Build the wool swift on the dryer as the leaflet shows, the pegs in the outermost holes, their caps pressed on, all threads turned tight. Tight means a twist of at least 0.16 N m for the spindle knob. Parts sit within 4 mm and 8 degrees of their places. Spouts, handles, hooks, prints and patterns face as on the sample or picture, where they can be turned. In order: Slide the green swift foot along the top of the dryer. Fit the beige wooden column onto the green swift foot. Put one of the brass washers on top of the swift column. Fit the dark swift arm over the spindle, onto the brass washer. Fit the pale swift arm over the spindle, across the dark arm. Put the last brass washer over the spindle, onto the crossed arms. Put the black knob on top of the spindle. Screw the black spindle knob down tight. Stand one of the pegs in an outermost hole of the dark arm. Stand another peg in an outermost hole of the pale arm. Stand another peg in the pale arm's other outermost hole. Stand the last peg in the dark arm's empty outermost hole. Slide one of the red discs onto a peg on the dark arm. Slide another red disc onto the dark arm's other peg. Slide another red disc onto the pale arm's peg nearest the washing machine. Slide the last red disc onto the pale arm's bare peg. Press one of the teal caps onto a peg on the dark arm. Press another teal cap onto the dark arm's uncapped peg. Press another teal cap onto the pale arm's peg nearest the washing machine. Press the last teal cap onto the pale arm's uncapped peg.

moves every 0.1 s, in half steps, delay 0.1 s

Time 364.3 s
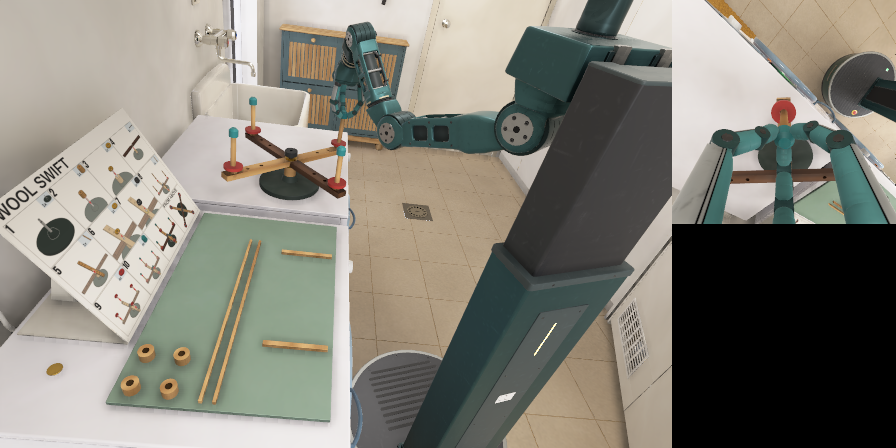C536 R518611542501600500520499402016t500484651i515508651m485508651e551599489

R501530501i462481468
R497518500i462481468m538479467
R497500500t500530479m537479468
R494488500t500526484i468481474m532482475
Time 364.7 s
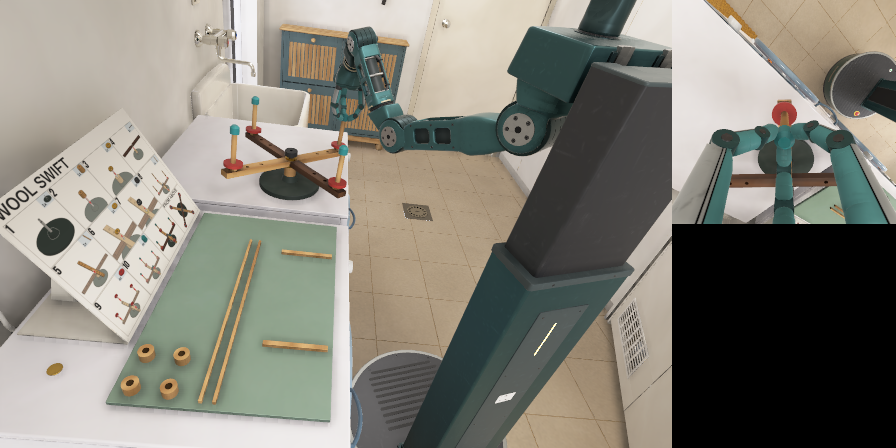C536 R519613542500600500520500402016t500484651i515509651m486508651e552601489

R492480497t500521488i473484481m526485482
R493478493t500511495i485492492m515492492
R496482493t500501500i499500500m501499500
R499490496t500499500i501500500m501500500
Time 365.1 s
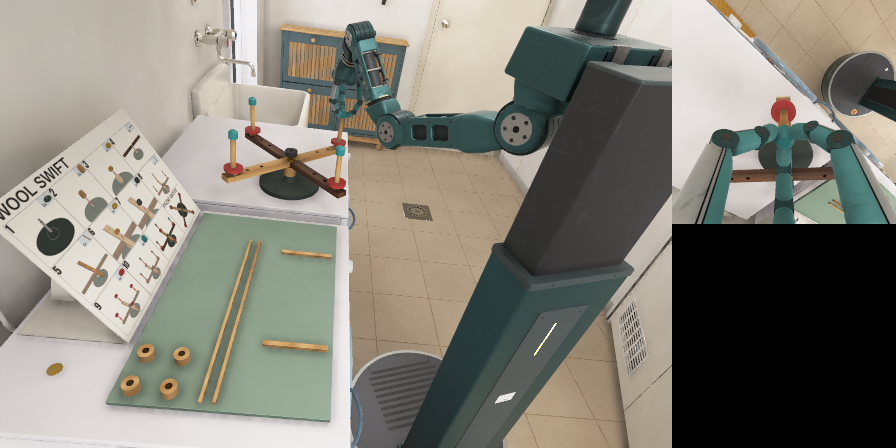C536 R517609542501600499520499402017t500483651i515509652m485509651e551598489

R499496499t500499499m500500499
Rt500499499i501500499m500500499
Rt500498499i501501499m499501499
R499498499t500497500i502501500m498501500
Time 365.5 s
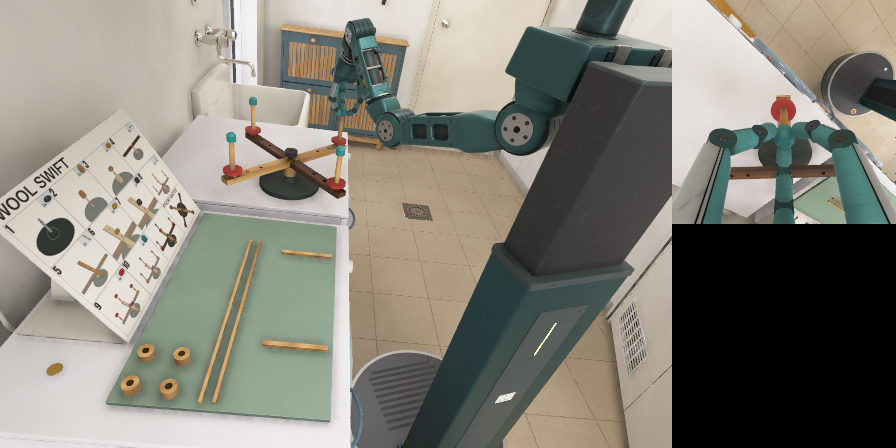C536 R517608541501600499520499402022t500481651i517510652m483510652e550597489

Rt500498500i502501500m498501500
Ri502501500
Rt500499501m498501501
Rt500497501i503502501m497502501
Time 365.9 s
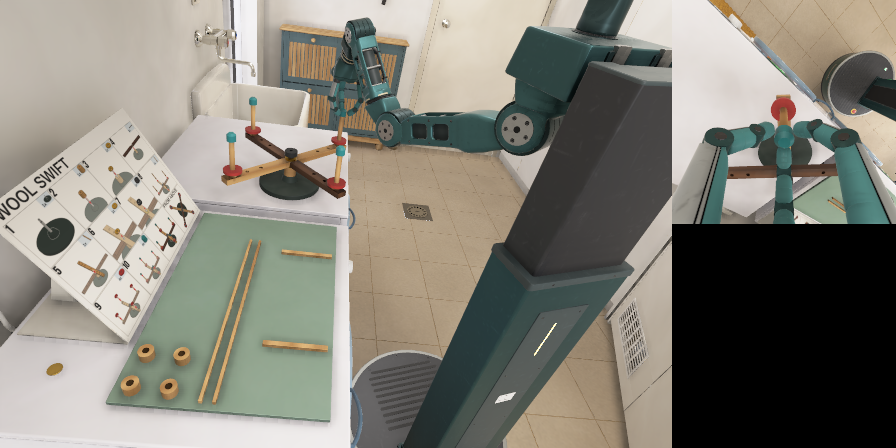C536 R517608541501600499520499402027t500478651i519511652m481511651e550597489

R500482500t500491501i507504501m492505501
R500458500t500488500i510506500m490506500
R501434499i508505500
R503422494t500495500m495503500
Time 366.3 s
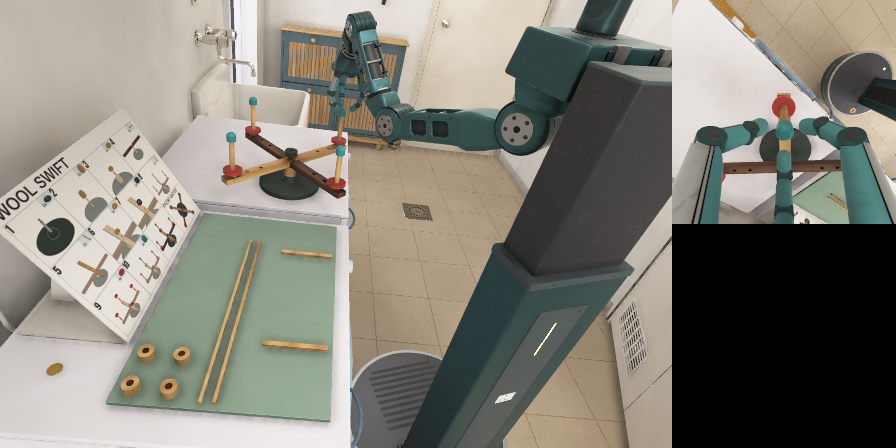C536 R517602541501600499520499402046t500468652i527515652m473515652e549594490

R503426494
R503444494
R502468496
hold
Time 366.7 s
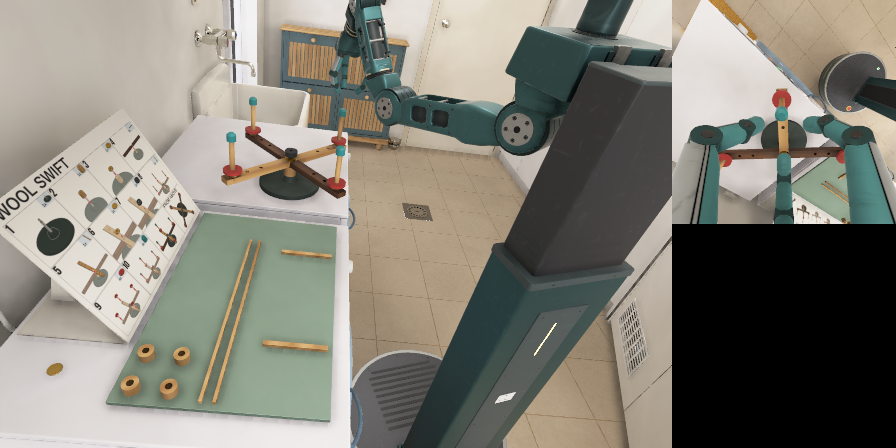C536 R517589540501600499520499402052t500465652i530517652m470517652e547584492

hold
hold
hold
hold
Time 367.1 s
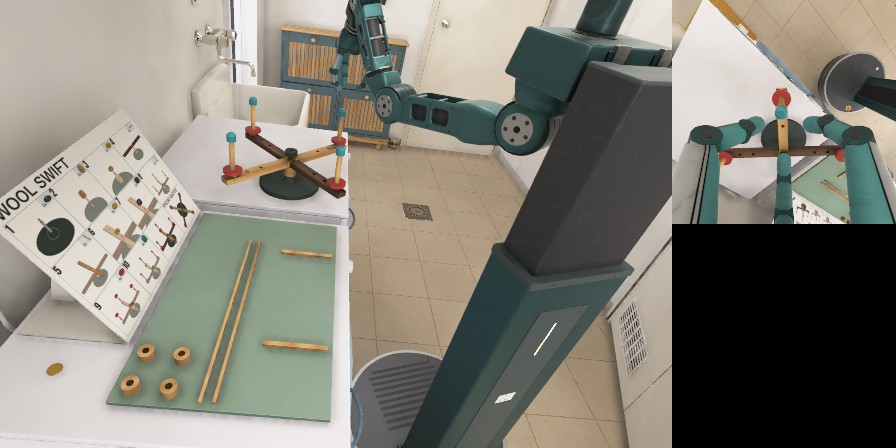C536 R517588540501600499520499402052t500465652i530517652m470517652e547583492

hold
hold
hold
hold
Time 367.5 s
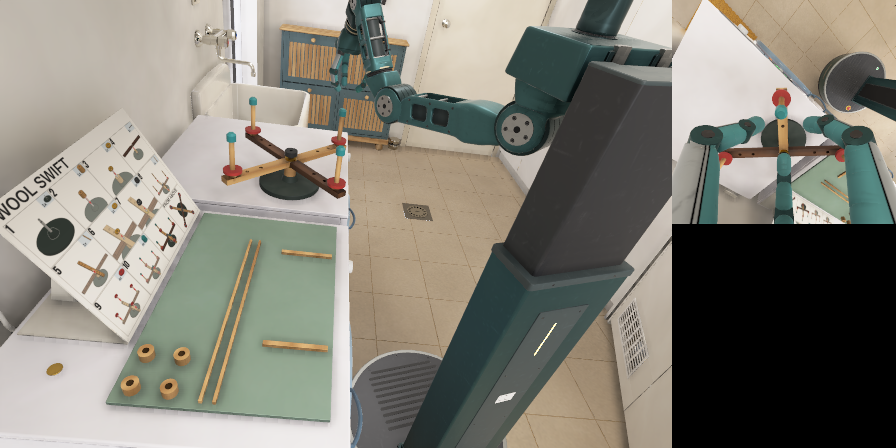C536 R517588540501600499520499402052t500465652i530517652m470517652e547583492

done
